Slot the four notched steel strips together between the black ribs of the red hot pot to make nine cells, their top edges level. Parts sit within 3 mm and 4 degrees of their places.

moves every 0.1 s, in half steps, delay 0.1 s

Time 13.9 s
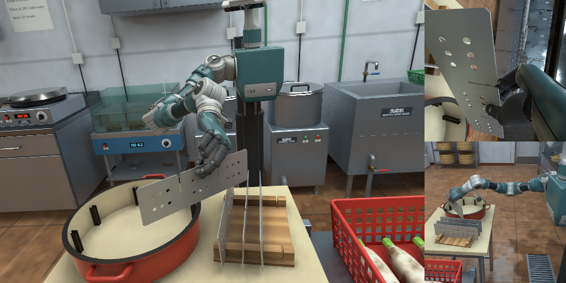C522 R487571386444567451566500425000t516540624i524552625m507552625r490542556l478542551e447566483

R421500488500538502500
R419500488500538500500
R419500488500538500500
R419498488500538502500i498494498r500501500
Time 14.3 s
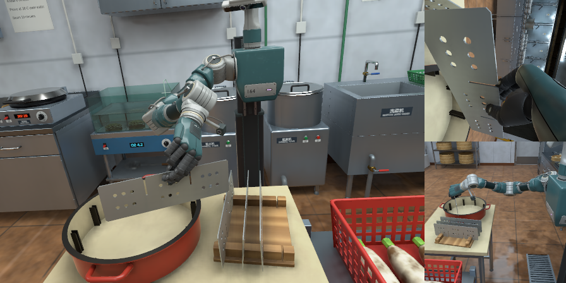C522 R467572383431567471539501408000t516540624i524552625m507552625r490542556l478542551e447565482

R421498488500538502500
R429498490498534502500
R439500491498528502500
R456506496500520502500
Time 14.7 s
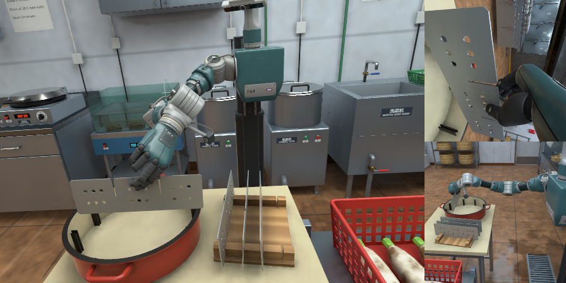C522 R450572380426566490514501401000t516540624i523553626m507552625r490543556l478542551e449563480

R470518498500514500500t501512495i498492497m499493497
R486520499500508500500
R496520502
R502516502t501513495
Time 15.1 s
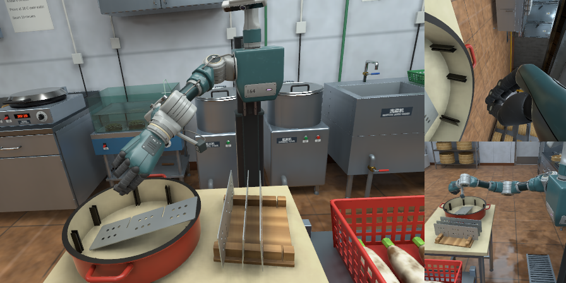C522 R442574379425567498503500400000t516544623i523551625m506549624r490543556l478542551e451563478

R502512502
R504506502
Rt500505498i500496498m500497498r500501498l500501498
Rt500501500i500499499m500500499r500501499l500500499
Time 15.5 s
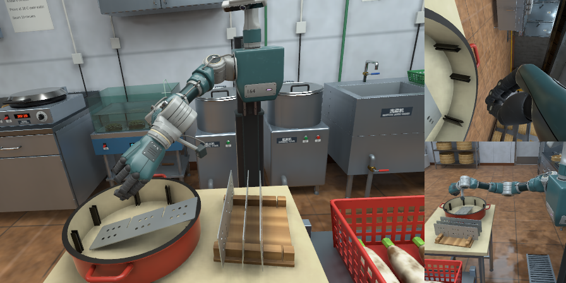C522 R442577379425566499502501400000t516543623i523551625m506549625r490543556l478542551e451564479

Rt500500499i500499500m499500500r500499502l501499502
R502498504t500500499i500499500m499500500r500499502l500500502
R502498506498500498500t500495500i501504500m500506501r499500503l500500503
R503500510494500496500t500485501i501513501m501516501r500499504l501498505
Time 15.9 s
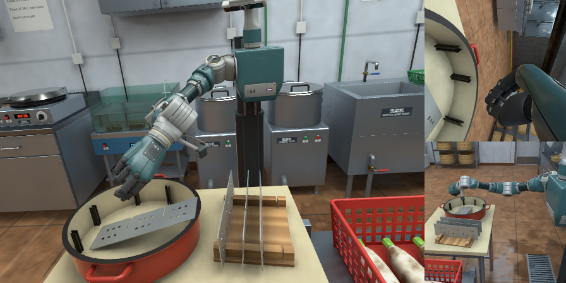C522 R442578379425566499502501400000t516542623i524552625m506550625r490543557l478542551e451564479

R503504518490500493500t499479502i501520501m501522501r500498507l501497507e479506521
R501508526483502489500i500518500m500518500r500499504
R502510532479502485500i499511499r500500502l500499503
R504512536477500481500r500500502
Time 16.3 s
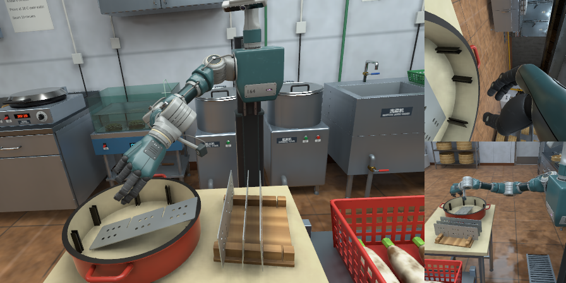C522 R443579382429570494502493400033t515523625i525570626m507571626r490541563l478539558e447566483

R506512538475500481500
R506512538475502481500
R504514538475502481500r500499501
R504514538475502481500
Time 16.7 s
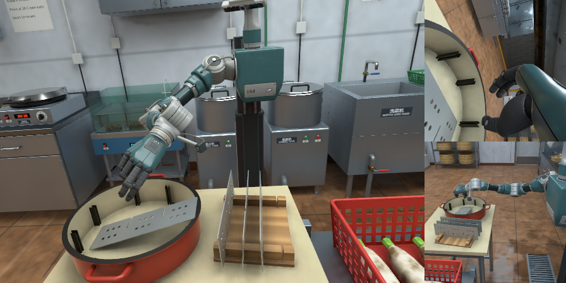C522 R444582389439577482499476403040t515520625i524575625m506574625r490541565l478539559e440570494

R504514540475500481500
R506514540475500481500
R504514538477502481500
R506514538477502481500
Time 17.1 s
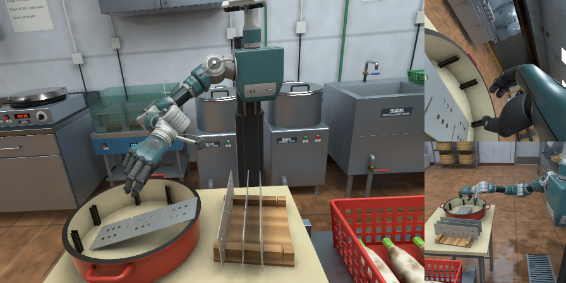C522 R445585396450580468494459409040t515520625i524575625m506574625r490540566l478539559e434573507

R506514538475500481500
R506516538475500481500e481502561
R504516538477500483500
R504520534479502483500
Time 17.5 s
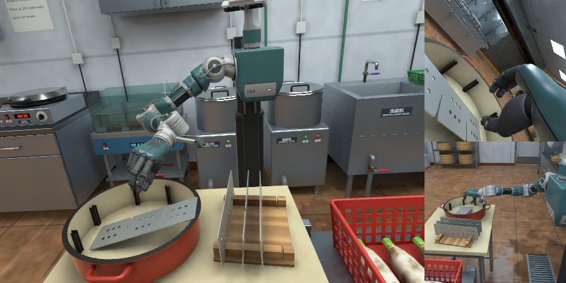C522 R446589403461580454487446417040t515520625i524575625m506574625r490540566l478539559e430575519

R501532524481502487500
R499544512485500491500
R496552500
R496550494498500498500
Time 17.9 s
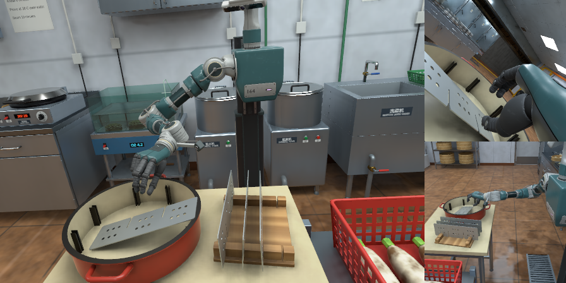C522 R446595407468576444481437425040t515520625i524575625m506575625r490540566l478539559e430579528

R498538494
R500526498
R502512500
hold
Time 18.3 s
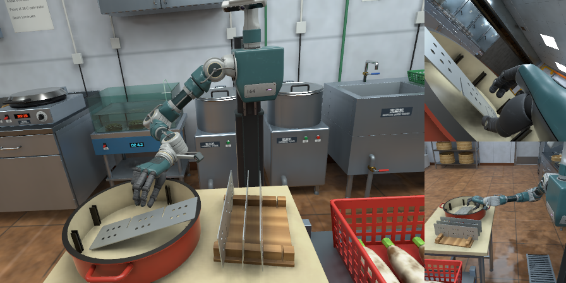C522 R445603406469576443480436426040t515520625i524575625m506575625r490540566l478539559e433584529

hold
hold
R502502496
R503506490498500500500
R505510484e509508485
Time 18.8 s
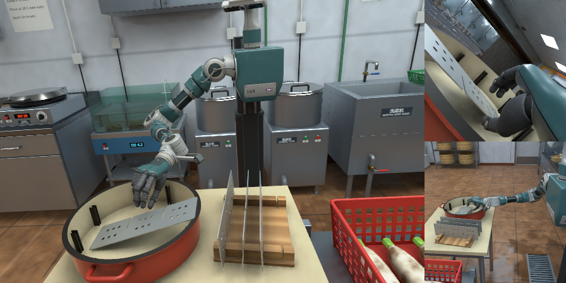C522 R445604406469576443480436426040t515520625i524575625m506575625r490540566l478539559e434584529

R505512482498502500500
R505510482
R505508484
R505504484
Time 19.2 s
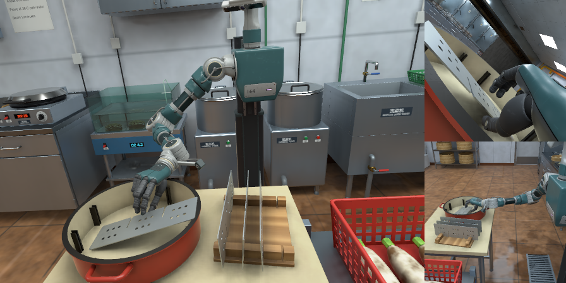C522 R446607402469576442479435426040t515520625i524575625m506575625r490540566l478539559e437587526

R503502486
R503502488
R502502492
hold
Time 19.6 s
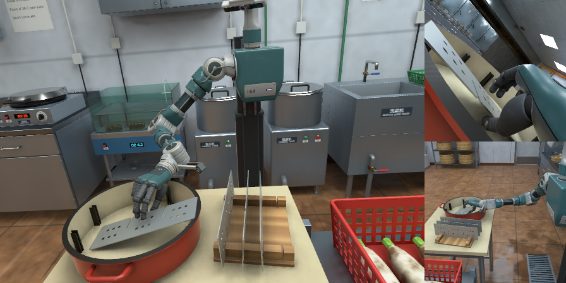C522 R446608398469575442479435427040t515520625i524575625m506575625r490540566l478539559e439589523

R502498500
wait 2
R500494502
R498490500
R498484500
